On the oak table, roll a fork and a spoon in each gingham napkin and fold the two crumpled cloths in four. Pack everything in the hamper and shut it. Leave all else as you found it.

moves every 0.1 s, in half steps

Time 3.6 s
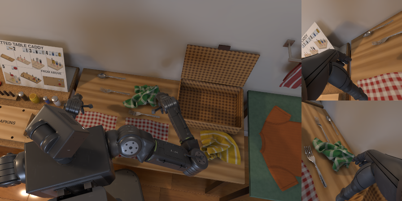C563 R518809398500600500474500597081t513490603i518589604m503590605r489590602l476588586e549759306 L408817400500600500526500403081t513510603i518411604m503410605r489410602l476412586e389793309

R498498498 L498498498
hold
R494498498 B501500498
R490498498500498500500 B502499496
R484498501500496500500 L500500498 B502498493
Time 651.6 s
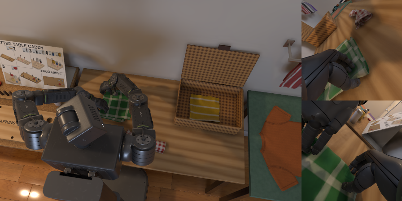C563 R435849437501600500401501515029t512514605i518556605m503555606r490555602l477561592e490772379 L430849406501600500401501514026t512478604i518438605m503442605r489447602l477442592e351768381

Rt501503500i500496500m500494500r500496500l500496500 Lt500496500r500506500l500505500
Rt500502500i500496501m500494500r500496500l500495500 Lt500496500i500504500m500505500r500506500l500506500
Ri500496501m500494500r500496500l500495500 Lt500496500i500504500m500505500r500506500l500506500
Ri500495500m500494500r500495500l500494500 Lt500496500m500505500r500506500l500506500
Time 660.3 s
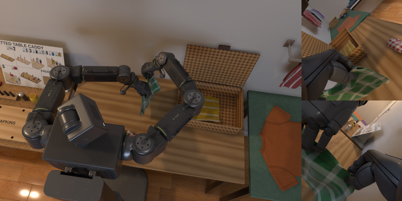C563 R501798436500600500401500514000t513527604i518540605m503540606r490538602l476540592e550744367 L497798405500600500401500514002t510463604i517449605m504448606r489453602l477452592e399750402

R568498497 L570498495
R566498497e512496489 L566498495
R560498497 L560498495
R550498496 L548498498
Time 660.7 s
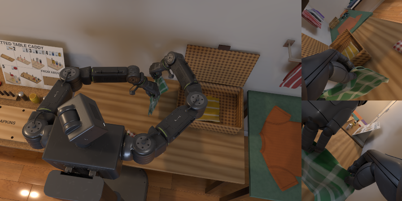C563 R512798436500600500401500514000t513527604i518540605m503540606r490538602l476540592e553744364 L508798405499600500401499514002t510463604i517449605m504448606r489453602l477452592e410750400

R538498496 L538498498
R524498497 L524498497
hold
hold
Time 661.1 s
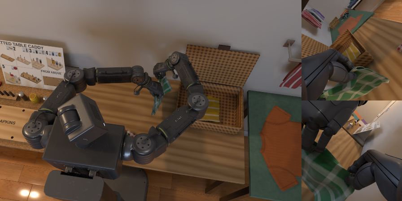C563 R516799435500600500401500514000t513527604i518540605m503540606r490538602l476540592e554744363 L512798405500600500401500514002t510463604i517449605m504448606r489453602l477452592e416750399

hold
hold
hold
L496498498
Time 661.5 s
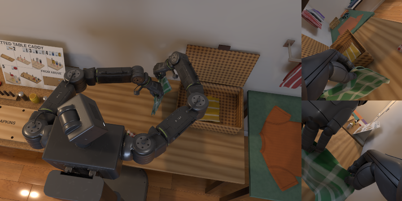C563 R516799435500600500401500514000t513527604i518540605m503540606r490538602l476540592e554744363 L512798405500600500401500514002t510463604i517449605m504448606r489453602l477452592e416750399

R494498498 L494498498
hold
hold
hold
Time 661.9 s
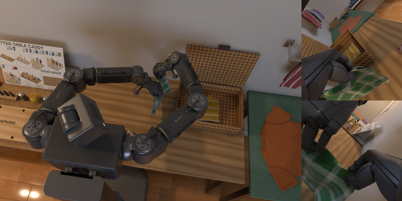C563 R516799435500600500401500514000t513527604i518540605m503540606r490538602l476540592e554744363 L512798405500600500401500514002t510463604i517449605m504448606r489453602l477452592e415750399

hold
hold
hold
hold
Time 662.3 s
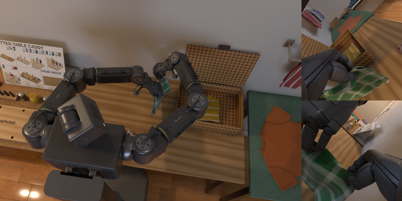C563 R516799435500600500401500514000t513527604i518540605m503540606r490538602l476540592e554744363 L512798405500600500401500514002t510463604i517449605m504448606r489453602l477452592e415750399

hold
hold
hold
hold
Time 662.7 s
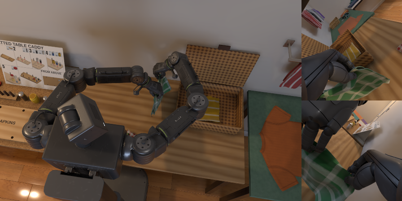C563 R516799435500600500401500514000t513527604i518540605m503540606r490538602l476540592e554744363 L512798405500600500401500514002t510463604i517449605m504448606r489453602l477452592e415750399

hold
hold
R498492498e496494504 L496494498e502492500
R498480498e496482504 L496482498e502480500
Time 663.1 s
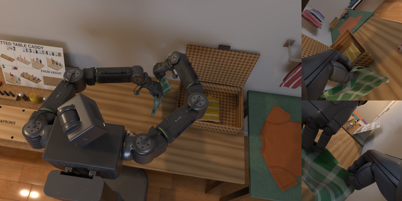C563 R516798435500600500401500514000t513527604i518540605m503540606r490538602l476540592e554744363 L512798405500600500401500514002t510463604i517449605m504448606r489453602l477452592e415750399

R498462498e496466504 L496464498e502464500
R496446498e496452504 L498448496e502452500
R496434498e496446504 L498436496e502446500
R498436498e496444504 L498436496e502446500
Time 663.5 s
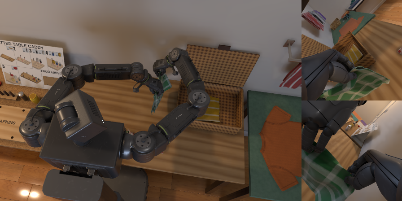C563 R516790436500600500401500514000t513527604i518540605m503540606r490538602l476540592e554737363 L512790405500600500401500514002t510463604i517449605m504448606r489453602l477452592e415743399

R498438498e496448504 L498438496e502448500
R498446498e496452504 L498446498e502450500
R498454498e496456504 L498454498e502456498
R498454496e496456504 L496454498e502456498
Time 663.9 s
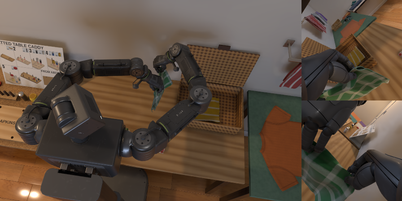C563 R516782436500600500401500514000t513527604i518540605m503540606r490538602l476540592e554729363 L512782405500600500401500514002t510463604i517449605m504448606r489453602l477452592e415735399

R498448496e496450504 L496448498e502452498
R496442496e496446504 L496442496e502446498
R496442498e494444504 L498442496e502444498
R496448498e494446506 L498448496e504446498
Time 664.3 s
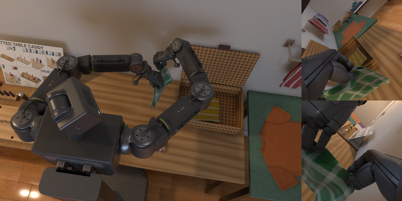C563 R516773436500600500401500514000t513527604i518540605m503540606r490538602l476540592e554720363 L511773405500600500401500514002t510463604i517449605m504448606r489453602l477452592e415726399

R498462498e494458506 L498462498e504458498
hold
hold
hold
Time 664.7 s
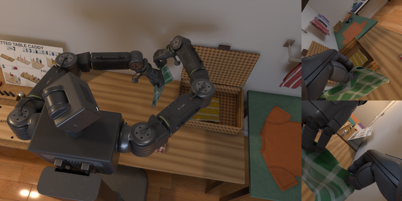C563 R516770436500600500401500514000t513527604i518540605m503540606r490538602l476540592e554715363 L512770405500600500401500514002t510463604i517449605m504448606r489453602l477452592e415721399

hold
hold
B500499500
B500494500
B500487500
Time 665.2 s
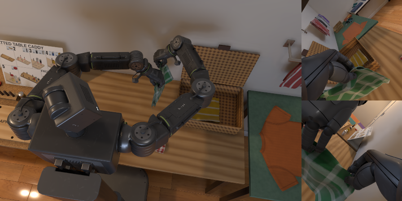C563 R517770435500600500401500514000t513527604i518540605m503540606r490538602l476540592e555715363 L512769405500600500401500514002t510463604i517449605m504448606r489453602l477452592e416721399

B500479500
B501472500
B501465500
B501459500
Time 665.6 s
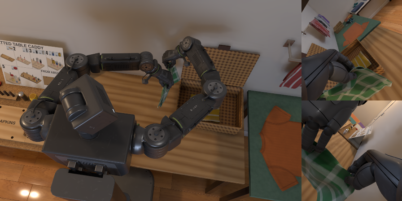C563 R530770434500600500401500514000t513527604i518540605m503540606r490538602l476540592e566715362 L525770403500600500401500514002t510463604i517449605m504448606r489453602l477452592e427721398

B500453500
B501448501
B501445501
B501442500
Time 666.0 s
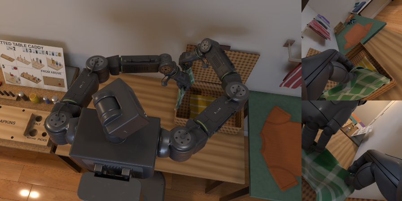C563 R551770431500600500401500514000t513527604i518540605m503540606r490538602l476540592e587715359 L547769400500600500401500514002t510463604i517449605m504448606r489453602l477452592e448721395

B501440500
B501439500
B501439500
B501439500
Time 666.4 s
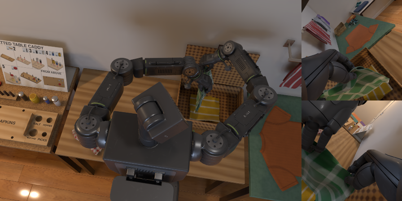C563 R577770428500600500401500514000t513527604i518540605m503540606r490538602l476540592e612715356 L573770397500600500401500514002t510463604i517449605m504448606r489453602l477452592e473721392

B501441501
B501445501
B501449500
B500454500
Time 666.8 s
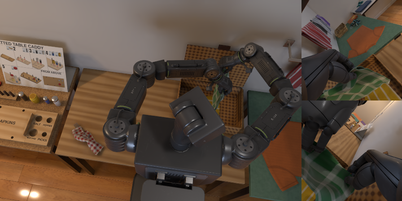C563 R600770425500600500401500514000t513527604i518540605m503540606r490538602l476540592e636715354 L596770395500600500401500514002t510463604i517449605m504448606r489453602l477452592e496721389

B500459500
B500466500
B501472500
B501479500
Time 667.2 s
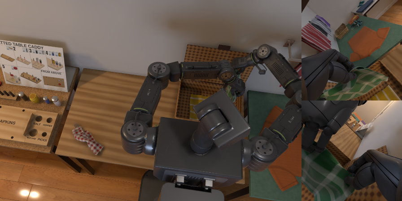C563 R614770423500600500401500514000t513527604i518540605m503540606r490538602l476540592e651715352 L609770393500600500401500514002t510463604i517449605m504448606r489453602l477452592e511721387

B500487500
hold
hold
hold
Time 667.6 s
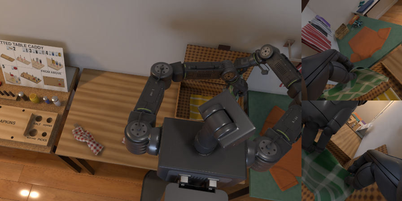C563 R615770423500600500401500514000t513527604i518540605m503540606r490538602l476540592e654715351 L611769392500600500401500514002t510463604i517449605m504448606r489453602l477452592e514721387

hold
hold
hold
hold
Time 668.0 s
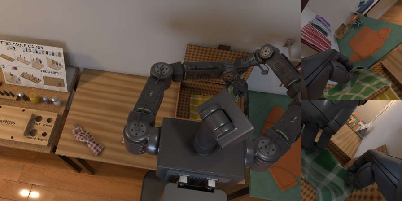C563 R616770423500600500401500514000t513527604i518540605m503540606r490538602l476540592e654715351 L611770392500600500401500514002t510463604i517449605m504448606r489453602l477452592e515721386

hold
hold
hold
L496498498
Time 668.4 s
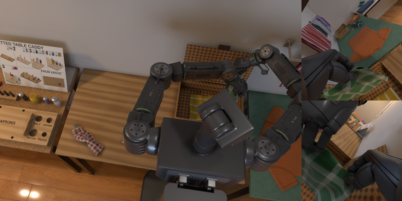C563 R615770423500600500401500514000t513527604i518540605m503540606r490538602l476540592e654715351 L611769392500600500401500514002t510463604i517449605m504448606r489453602l477452592e515721387

hold
hold
hold
hold
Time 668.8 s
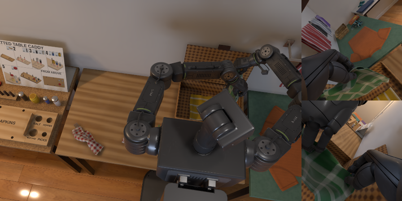C563 R616770423500600500401500514000t513527604i518540605m503540606r490538602l476540592e654715351 L611770393500600500401500514002t510463604i517449605m504448606r489453602l477452592e515721387

hold
hold
hold
hold
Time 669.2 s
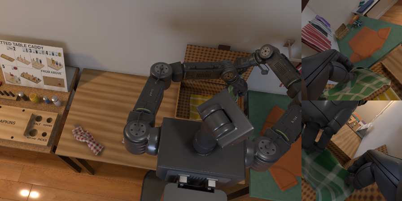C563 R615770423500600500401500514000t513527604i518540605m503540606r490538602l476540592e654715351 L611769393500600500401500514002t510463604i517449605m504448606r489453602l477452592e515721387

hold
hold
hold
hold
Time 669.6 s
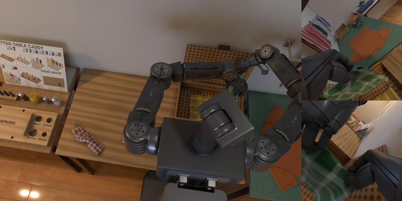C563 R615770423500600500401500514000t513527604i518540605m503540606r490538602l476540592e654715351 L611769393500600500401500514002t510463604i517449605m504448606r489453602l477452592e515721387

hold
hold
hold
hold
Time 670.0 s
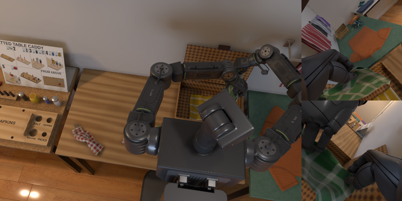C563 R615770423500600500401500514000t513527604i518540605m503540606r490538602l476540592e654715351 L611770393500600500401500514002t510463604i517449605m504448606r489453602l477452592e515721387

hold
hold
hold
hold
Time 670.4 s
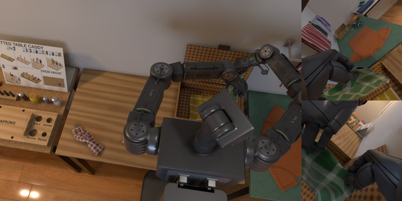C563 R615770423500600500401500514000t513527604i518540605m503540606r490538602l476540592e654715351 L611769393500600500401500514002t510463604i517449605m504448606r489453602l477452592e515721387

hold
hold
hold
hold
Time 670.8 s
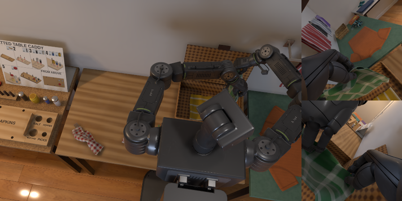C563 R615770423500600500401500514000t513527604i518540605m503540606r490538602l476540592e654715351 L611769393500600500401500514002t510463604i517449605m504448606r489453602l477452592e515721387

hold
hold
hold
R496500498 L498502496
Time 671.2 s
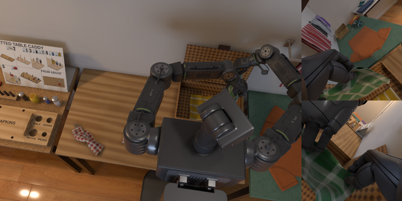C563 R615770423500600500401500514000t513527604i518540605m503540606r490538602l476540592e654715351 L611769393500600500401500514002t510463604i517449605m504448606r489453602l477452592e515721387

R496510498e496514504 L498512496e504514498
R496526496e496530504 L498528496e504530498
R498546496e496546504 L496544498e502546498
R498558498e494556504 L496558498e502556498
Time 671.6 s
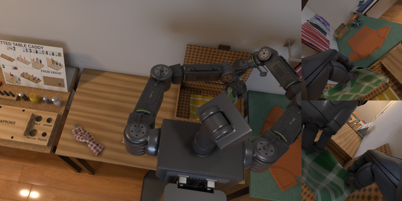C563 R615775423500600500401500514000t513527604i518540605m503540606r490538602l476540592e654718351 L611774392500600500401500514002t510463604i517449605m504448606r489453602l477452592e515724386

R498558498e494558504 L498558498e502558498
R498556498e496556504 L498556498e504558498
R498554496e496558504 L498554498e504558498
R498552496e496556504 L498552496e502556498
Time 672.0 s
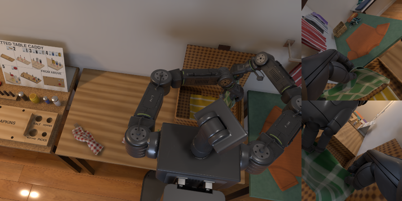C563 R615784423500600500401500514000t513527604i518540605m503540606r490538602l476540592e654727351 L611784393500600500401500514002t510463604i517449605m504448606r489453602l477452592e515733386

R496550496e496554504 L496550496e502554500
R496552498e496556504 L496552496e502556500
R496552498e496558504 L496552498e502558500
R498550498e496558504 L498550498e502556500
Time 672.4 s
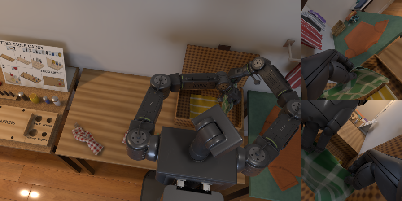C563 R615793423500600500401500514000t513527604i518540605m503540606r490538602l476540592e654736351 L611793392500600500401500514002t510463604i517449605m504448606r489453602l477452592e515742386

R498540498e498550504 L498540498e502550500
R498524498e498532502 L498524498
Re496516506
hold
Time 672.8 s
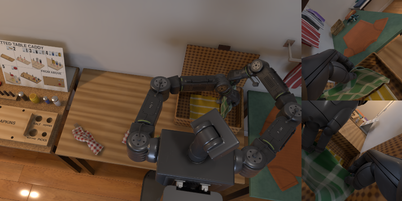C563 R615797423500600500401500514000t513527604i518540605m503540606r490538602l476540592e654742351 L611797393500600500401500514002t510463604i517449605m504448606r489453602l477452592e515748387

hold
hold
hold
hold
hold
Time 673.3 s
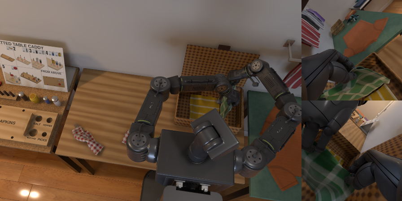C563 R615797423500600500401500514000t513527604i518540605m503540606r490538602l476540592e654742351 L611797393500600500401500514002t510463604i517449605m504448606r489453602l477452592e515748387

R502500496 L502502496
R508502496 L506504494
R514504493 L512506493
R518506493 L516506493
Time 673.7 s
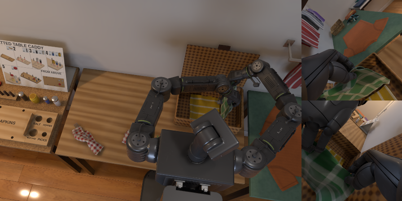C563 R617798423500600500401500514000t513527604i518540605m503540606r490538602l476540592e654742351 L612798392500600500401500514002t510463604i517449605m504448606r489453602l477452592e516749386

R520506493 L518508493
R520506493 L520508493
R520508493 L520508493
R520510493 L518510493
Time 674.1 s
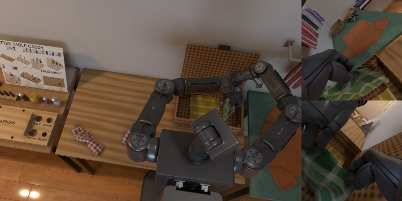C563 R620799422500600500401500514000t513527604i518540605m503540606r490538602l476540592e655743350 L616799391500600500401500514002t510463604i517449605m504448606r489453602l477452592e519750385

R518512495 L518512493
R516514495 L516514495
R516516495 L516516495
R514516495 L514518495
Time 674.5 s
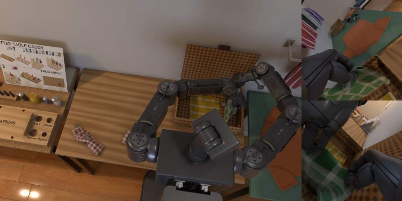C563 R623802422500600500401500514000t513527604i518540605m503540606r490538602l476540592e655744349 L619802391500600500401500514002t510463604i517449605m504448606r489453602l477452592e523751383

R512516495 L512518495
R510516496 L510516496
R508514496 L506512496
R504510498 L504510496
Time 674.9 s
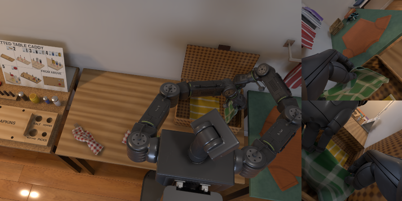C563 R626805421500600500401500514000t513527604i518540605m503540606r490538602l476540592e655746349 L621804391500600500401500514002t510463604i517449605m504448606r489453602l477452592e525752381

R502504498
hold
L498500498
hold
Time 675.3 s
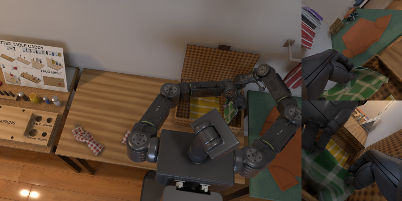C563 R626805421500600500401500514000t513527604i518540605m503540606r490538602l476540592e655746349 L621805391500600500401500514002t510463604i517449605m504448606r489453602l477452592e526753381

hold
hold
hold
hold
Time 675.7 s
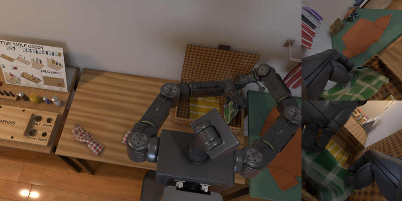C563 R626805421500600500401500514000t513527604i518540605m503540606r490538602l476540592e655746349 L621805391500600500401500514002t510463604i517449605m504448606r489453602l477452592e526753381

hold
R494504498 L494502498
R484508499 L484508499
R452514504 L452514504
R418518508 L418518508e421510528
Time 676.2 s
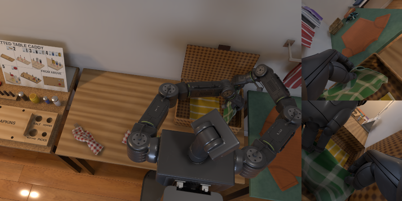C563 R622807422500600500401500514000t513527604i518540605m503540606r490538602l476540592e655747349 L618807391500600500401500514002t510463604i517449605m504448606r489453602l477452592e524754382

R392522513 L392522513e397510533
R380526513 L382526513e391512527
R384534513 L384536513e397514519
R392542511 L392544511
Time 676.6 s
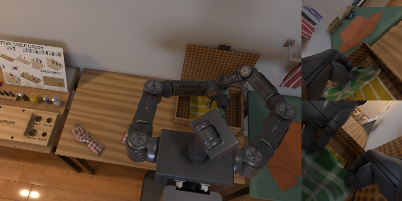C563 R604812425500600500401501514000t513527604i518540605m503540606r490538602l476540592e649749354 L600811394501600500401500514002t510463604i517449605m504448606r489453602l477452592e507755387

R402552510 L400554508
R408560508e442532537 L406562508
R414568508e437534535 L412568508
R418572508 L418574510
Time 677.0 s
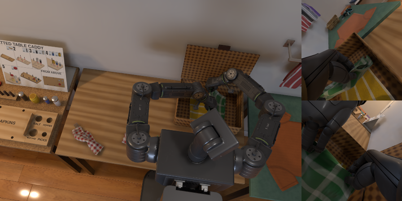C563 R590822426500600499401500514000t513527604i518540605m503540606r490538602l476540592e641754360 L586821396500600500401500514002t510463604i517449605m504448606r489453602l477452592e493760386

R424576507 L424578507
R432578507 L430582507
R440580505 L438582505
R448576504 L448576504
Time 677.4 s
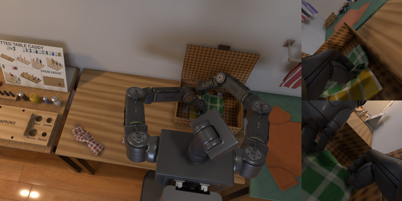C563 R580834428500600499401500514000t513527604i518540605m503540606r490538602l476540592e630761364 L575835397500600500401500514002t510463604i517449605m504448606r489453602l477452592e485766383

R464556502 L466554502
L480530501
hold
hold
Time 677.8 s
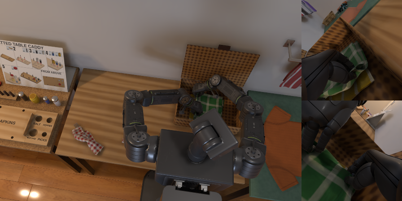C563 R576840428500600500401500514000t513527604i518540605m503540606r490538602l476540592e623766364 L572840398500600500401500514002t510463604i517449605m504448606r489453602l477452592e483770381

hold
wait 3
R496498498i497484492 L498498498i500512495
R494498498t502517494i498492496m501498497r499506501l499504501 L494500498t504486493i500507497m499504497r500499500l500496501
R492498498t501502499i500508501m500511500r499514501l498515501 L492500498t503505499i500497500m499496499r500492500l500491501
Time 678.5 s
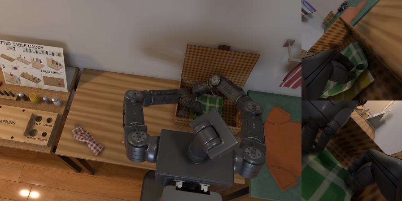C563 R576840428500600500401500514001t513527604i518541605m503540606r489539602l476541592e623766365 L571840398500600500401500514002t511463604i518449605m504448606r489453602l477452592e483770381

R490498498t500491501i500516501m500520500r500521501l499521500 L490500498t502518501i500490501m499491500r500487500l500487500
R490498498t500488501i500518500m500518499r500515500 L490498498t502521501i500489501m500491500l500491500
R490500498t500488501i500516499m500513499r501507499l501508499 L490498498r500490500l501493499
R492500498i500509499r501506499l502505499 L492500498t500508500i500497500r500495500l500495500
